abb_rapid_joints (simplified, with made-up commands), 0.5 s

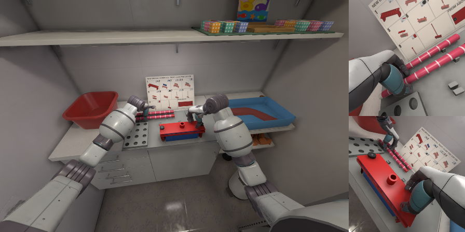R joints 28 24 -9 113 33 -90 -2, 640 -216 994, -1 0 -100, 92 40 -1, 44, tips 22 26 153, 29 90 154, 6 91 154. L joints 51 20 -41 78 20 -70 34, 841 120 911, 2 1 -100, -100 0 -2, 31, tips 21 -32 153, 30 -84 155, 6 -83 154. Torso joints 564. Base. Head -8 42. Camera 114 -12 1551, 74 -10 -67, -14 -99 0
T_ROB_R: MoveAbsJ [28.0,23.6,-9.0,113.5,33.4,-90.4,-1.8], v10, fine, tool0;
T_ROB_R: g_MoveTo 44.2;
T_ROB_R: Set_thumb [22.1,26.0,152.8];
T_ROB_R: Set_index [29.3,90.5,154.3];
T_ROB_R: Set_middle [5.7,90.6,154.2];
T_ROB_L: MoveAbsJ [51.4,20.3,-40.6,78.1,19.9,-70.5,33.7], v10, fine, tool0;
T_ROB_L: g_MoveTo 31.0;
T_ROB_L: Set_thumb [21.2,-32.2,153.1];
T_ROB_L: Set_index [29.7,-83.9,154.6];
T_ROB_L: Set_middle [5.9,-83.3,154.3];
Set_torso [564.0];
Set_base [0.0,0.0,0.0];
Set_head [-7.9,42.1];

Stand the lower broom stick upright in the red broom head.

T_ROB_R: MoveAbsJ [28.2,23.6,-9.0,113.6,33.4,-90.5,-1.8], v10, fine, tool0;
T_ROB_R: g_MoveTo 45.0;
T_ROB_R: Set_thumb [21.8,25.8,152.8];
T_ROB_R: Set_index [29.3,91.3,154.1];
T_ROB_R: Set_middle [5.5,90.4,153.8];
T_ROB_L: MoveAbsJ [51.8,20.1,-40.5,77.5,20.9,-70.9,33.1], v10, fine, tool0;
T_ROB_L: g_MoveTo 19.7;
T_ROB_L: Set_thumb [21.2,-37.2,153.1];
T_ROB_L: Set_index [29.7,-77.2,154.6];
T_ROB_L: Set_middle [5.9,-76.9,154.6];
Set_base [0.0,-0.1,0.0];
